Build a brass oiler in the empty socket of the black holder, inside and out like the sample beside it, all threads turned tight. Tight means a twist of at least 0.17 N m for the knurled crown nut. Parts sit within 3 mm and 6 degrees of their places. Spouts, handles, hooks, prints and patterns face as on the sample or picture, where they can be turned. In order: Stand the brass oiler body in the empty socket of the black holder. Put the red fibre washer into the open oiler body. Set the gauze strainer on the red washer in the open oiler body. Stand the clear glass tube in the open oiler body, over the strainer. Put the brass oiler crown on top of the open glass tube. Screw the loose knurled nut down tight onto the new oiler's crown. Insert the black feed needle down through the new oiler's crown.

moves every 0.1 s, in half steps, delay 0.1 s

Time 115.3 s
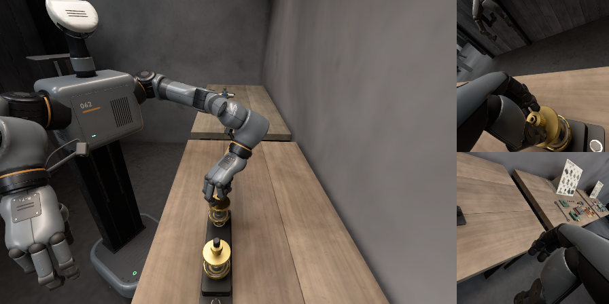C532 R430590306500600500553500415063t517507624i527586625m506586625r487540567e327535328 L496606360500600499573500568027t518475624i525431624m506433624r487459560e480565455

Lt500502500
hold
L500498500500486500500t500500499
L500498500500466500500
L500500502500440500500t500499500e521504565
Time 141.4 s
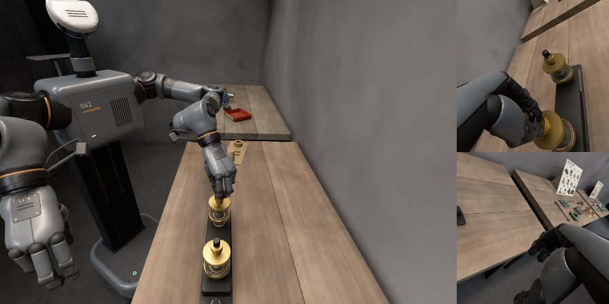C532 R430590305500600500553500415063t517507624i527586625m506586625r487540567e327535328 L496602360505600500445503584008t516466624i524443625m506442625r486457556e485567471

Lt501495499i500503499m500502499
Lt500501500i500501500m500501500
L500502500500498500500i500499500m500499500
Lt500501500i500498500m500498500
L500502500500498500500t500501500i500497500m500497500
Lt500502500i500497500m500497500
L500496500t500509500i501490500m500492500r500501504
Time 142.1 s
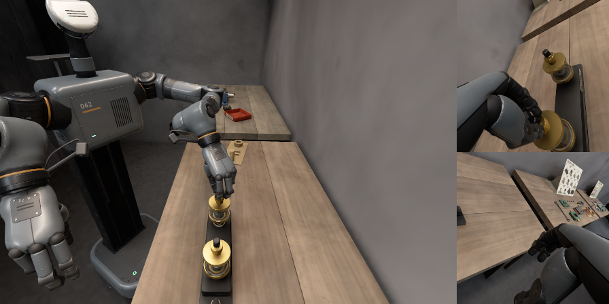C532 R430590305500600500553500415063t517507624i527586625m506586625r487540567e327535328 L496602360505600500444503583014t516470624i525440625m506438625r486457556e485567471

L500492502t500513500i501486500m500487500r500503506
L500484502t500516500i502482500m500484500r500503507
L500472502t500517500i502482500m500483500r500501506e502482500
L499448506i501487499m500487499r500500504e504468499
L502428518r500500503
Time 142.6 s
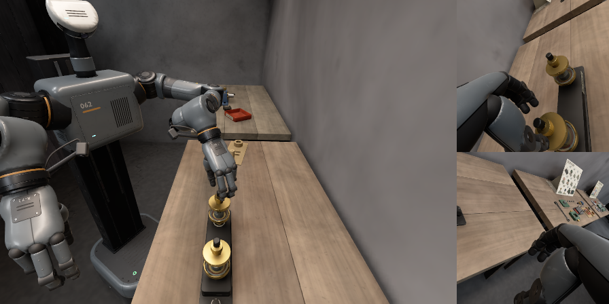C532 R430591305500600500553500415063t517507624i527586625m506586625r487540567e327535328 L496593361505600500444503583059t516491624i527416625m506416625r487460565e485563471

L505428548
L507440576i500499500m500499500
L509454586
L510464580
L507476558502500500500t501500500
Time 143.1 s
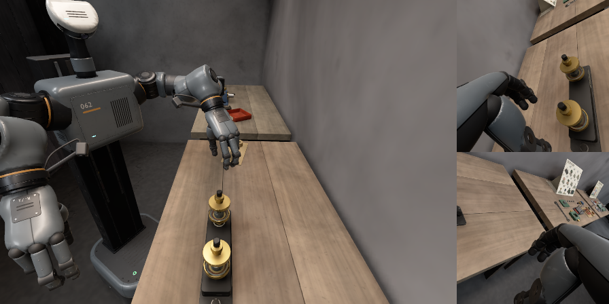C532 R430590306500600500553500415063t517507624i527586625m506586625r487540567e327535328 L498580379505600499444503583062t516493624i527414625m506414624r487460567e486558487

L504486534
L501494514
hold
hold
hold
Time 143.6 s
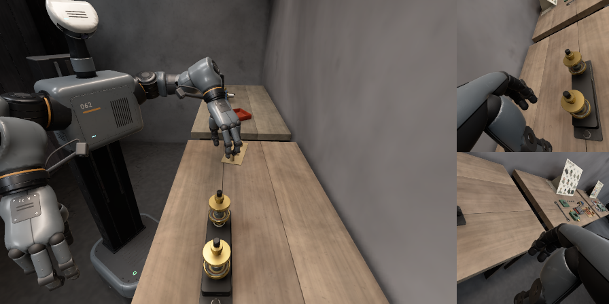C532 R430590305500600500553500415063t517507624i527586625m506586625r487540567e327535328 L498578383505600500444503583062t517493624i527414625m506414624r487460567e486557491

hold
hold
hold
hold
hold
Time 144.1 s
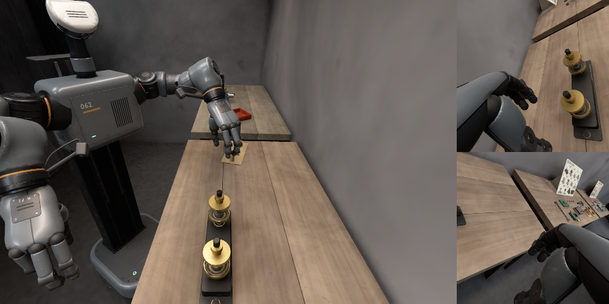C532 R430590305500600500553500415063t517507624i527586625m506586625r487540567e327535328 L498578383505600500444503583062t517493624i527414625m506414624r487460567e486557491

done
